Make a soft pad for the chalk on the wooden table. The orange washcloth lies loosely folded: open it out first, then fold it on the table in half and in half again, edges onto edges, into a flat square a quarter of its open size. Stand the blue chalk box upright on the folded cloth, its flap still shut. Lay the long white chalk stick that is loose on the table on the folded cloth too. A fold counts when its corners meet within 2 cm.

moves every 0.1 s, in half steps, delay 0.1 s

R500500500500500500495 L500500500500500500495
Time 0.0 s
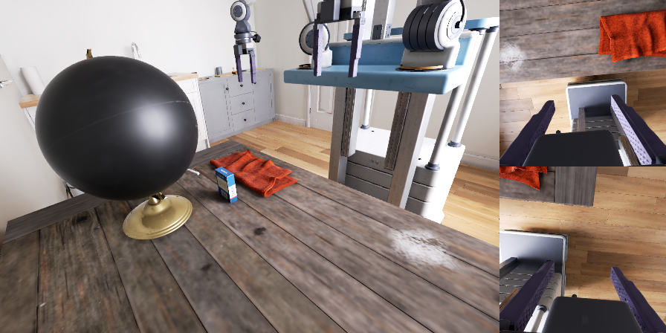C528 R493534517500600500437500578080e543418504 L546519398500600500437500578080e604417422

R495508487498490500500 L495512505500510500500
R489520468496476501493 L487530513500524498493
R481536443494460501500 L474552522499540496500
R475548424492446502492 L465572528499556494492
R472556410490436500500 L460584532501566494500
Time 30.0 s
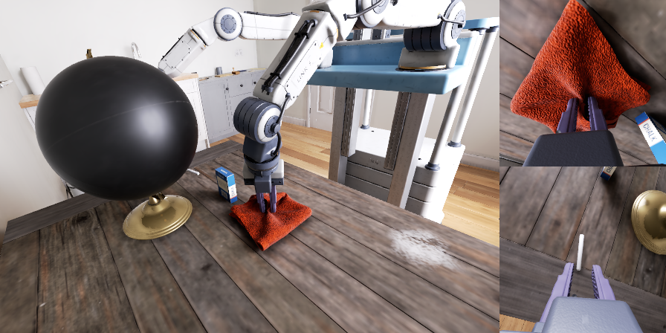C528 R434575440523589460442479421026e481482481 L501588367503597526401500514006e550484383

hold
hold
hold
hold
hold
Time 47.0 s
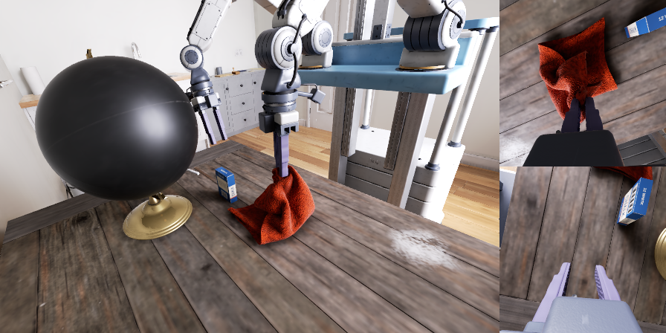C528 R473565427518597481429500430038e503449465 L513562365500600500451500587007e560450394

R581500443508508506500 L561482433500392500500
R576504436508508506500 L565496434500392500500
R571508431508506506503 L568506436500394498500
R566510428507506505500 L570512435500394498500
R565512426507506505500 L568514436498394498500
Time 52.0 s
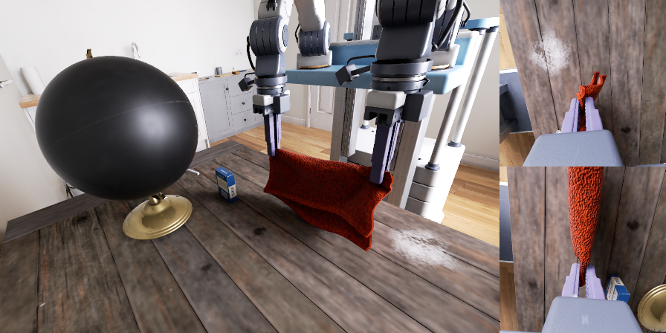C528 R510555386500600499422500437008e534447441 L549550337500600500422500438007e583439382

R555438545 L565470533
R560462550 L570482540
R560482550 L567494542
R551496544 L558500538
R533500529 L536502525
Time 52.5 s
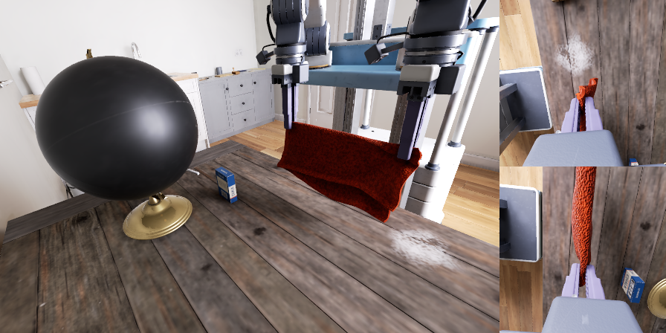C528 R523546396500600499422499437008e542435450 L564547346500600500422500437007e592430389

hold
L504500501
hold
hold
hold
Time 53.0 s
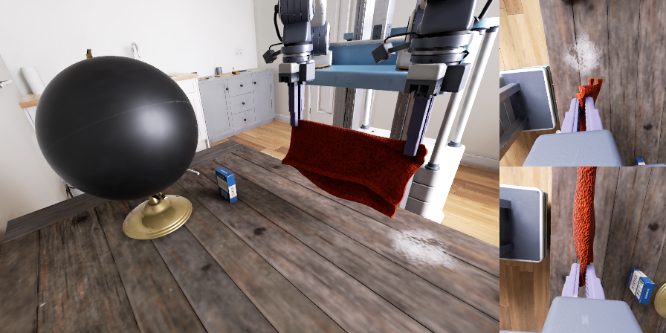C528 R525546398500600499422500437008e543434451 L566547347500600500422500437007e593430390

hold
hold
hold
hold
hold
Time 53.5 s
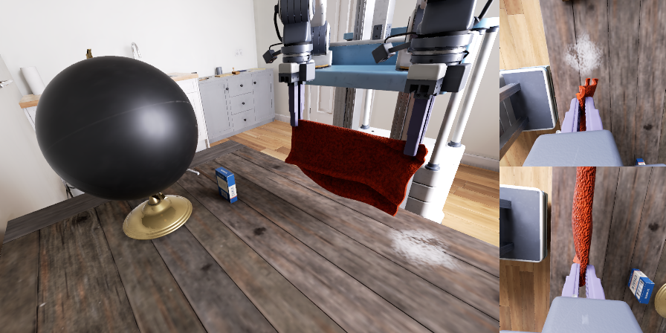C528 R525546398500600500422500437008e543434451 L566547347500600500422500437007e593430390

hold
hold
hold
hold
hold
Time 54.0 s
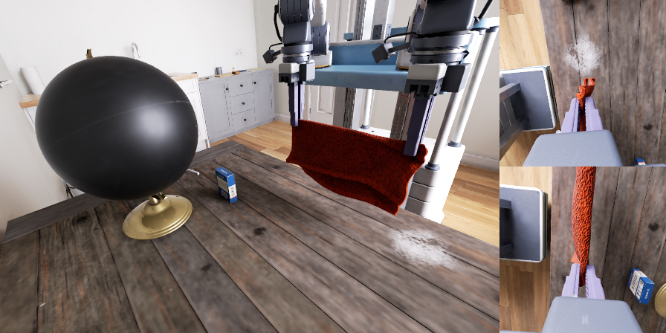C528 R525546398500600500422500437008e543434451 L566547347500600500422500437007e593430390

hold
hold
hold
hold
hold
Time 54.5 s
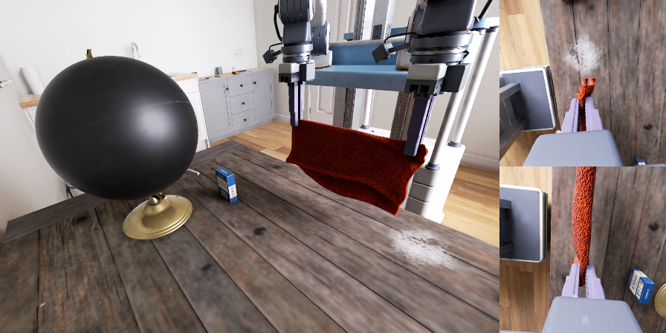C528 R525546398500600500422500437008e543434451 L566547347500600500422500437007e593430390

hold
hold
hold
hold
hold
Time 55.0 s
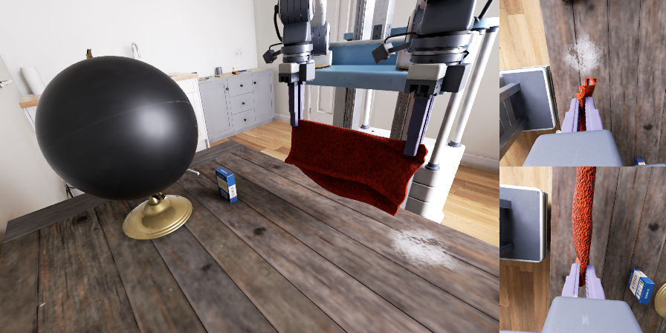C528 R525546398500600500422500437008e543434451 L566547347500600500422500437007e593430390

hold
hold
hold
hold
hold
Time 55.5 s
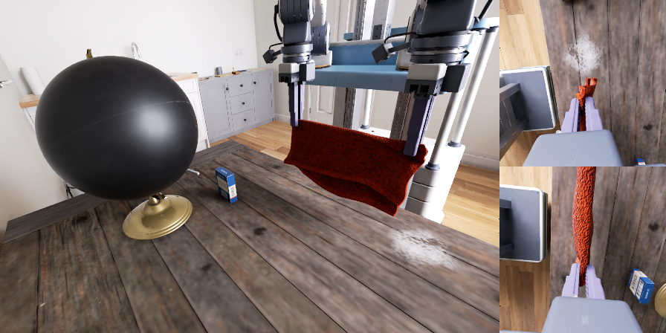C528 R525546398500600500422500437008e543434451 L566547347500600500422500437007e593430390

hold
hold
R508506508 L517504513
R518514514 L534512525
R520530514 L539528528
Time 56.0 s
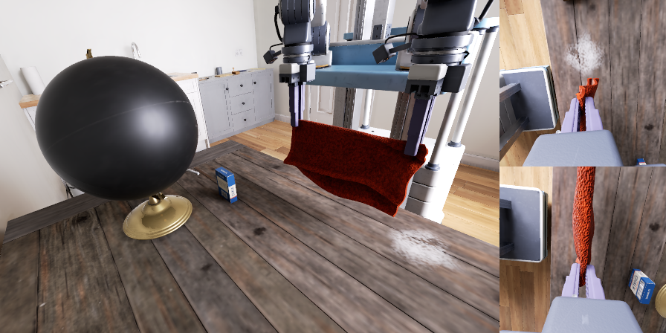C528 R526547399500600500422500437008e543434451 L569547349500600500422500437007e594429391

R507548505 L529546518
R488564490 L504564499
R468572476 L479572480
R453572463498500502500 L457572463
R443568457 L444568453
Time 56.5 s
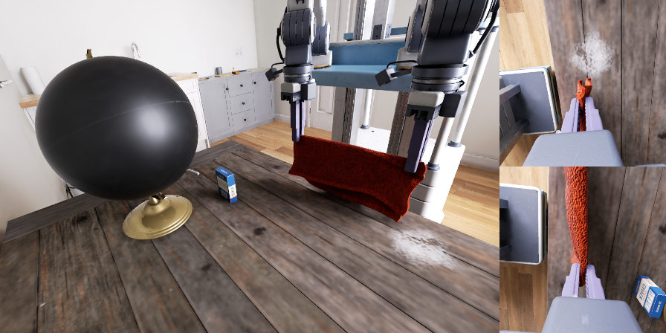C528 R524560397500600500422500437008e540442443 L569560349500600500422500437007e590435383

R436562451497500505500 L437560447500500500500
R429556448495500507500 L430554444
R428554444495500507500 L428552442
R426552445495500507500 L427550440
R426552445495500507500 L427550440
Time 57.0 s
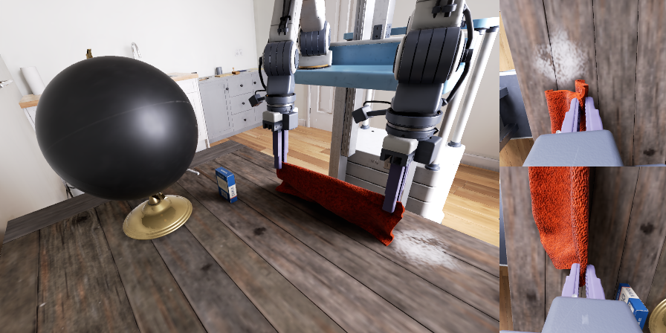C528 R509573385496600497422495437008e532457435 L554573337500600501422501437007e579451373

R429550446494500508500 L428550442
R431546450495500507500 L432546445
R436544453495500505500 L438544450
R444538459 L447538457
R454534467 L457532463
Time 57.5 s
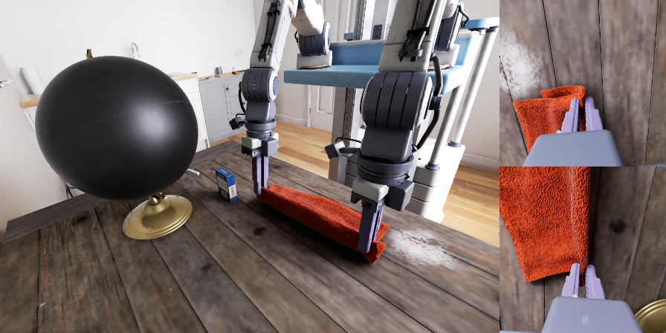C528 R496582374493600494423490437008e525473429 L540583325500600501422501437007e571468367

R469522478 L472520476
L485510487
hold
hold
hold
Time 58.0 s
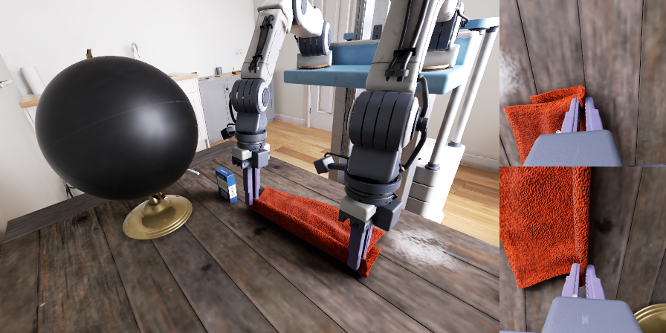C528 R492585371493599493423490437008e523478428 L536585322500600500422500437007e570473366

hold
R496496501500502502522 L500494498500500500523
R496486501 L500486498
R498466500 L498470498
R499446504 L500454502
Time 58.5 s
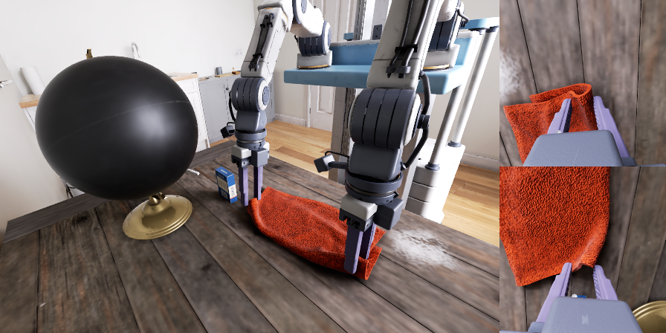C528 R492583371492599493422490438030e524477429 L536583322500600500422500437030e570472366

R496424519498498498500 L503438505
R489416541495496497500 L508432510
R475432569492492494500 L516450517
R465456590490490492500 L522472524500500500503
R458474604488488492500 L525490527
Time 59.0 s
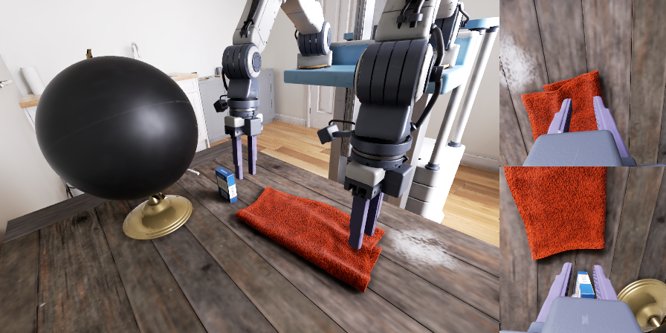C528 R488568382495599489425489435030e521459438 L538572325500600500422500437033e573461370

R456480606488488492500 L525494529
R455482609488488492500 L525496527
R454486607488488490497 L527498529
R447488604486488491497 L527498527
R440494599486488491500 L527500529500500500503
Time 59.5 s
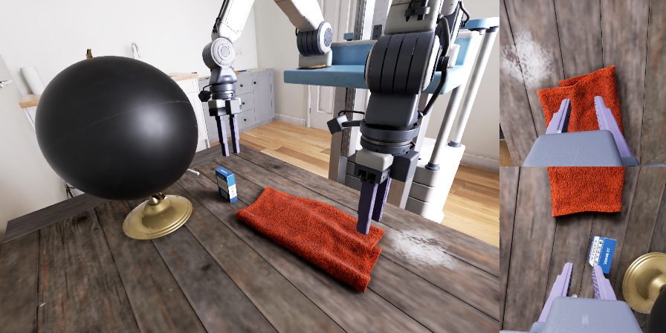C528 R478564405503598478430487430027e512449454 L544571331500600500422500437033e575455372

R428504592486488493500 L525502529
R422512583488488492500 L525504529
R414520573488488492500 L525506527
R406524566488488490500 L527508527
R403530561488488490500 L525508527
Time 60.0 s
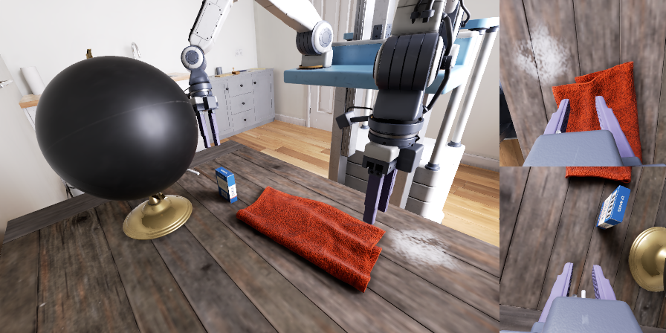C528 R460567424512594469435484426027e498454468 L550572337500600500422500437036e577451374

R402530559488488492500 L525508527
R404530558488488492500 L525508527
R406528558488490492500 L525508527500500500503
R417526551488492494500 L520506524
R433520542491494496500 L517506519
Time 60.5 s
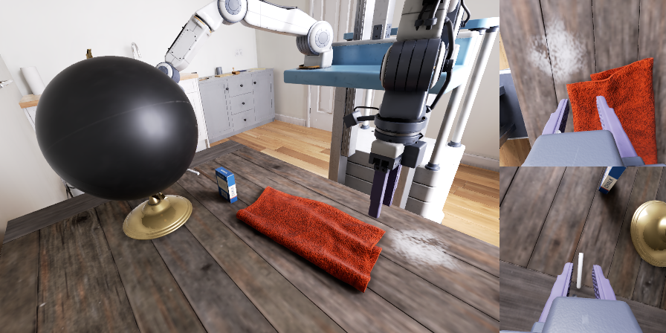C528 R439573436521590462441481422027e484475478 L555574343500600500422500437039e579448375

R459512526 L510504510
R482506512498498500500 L505502505
hold
hold
R500500498500500500500
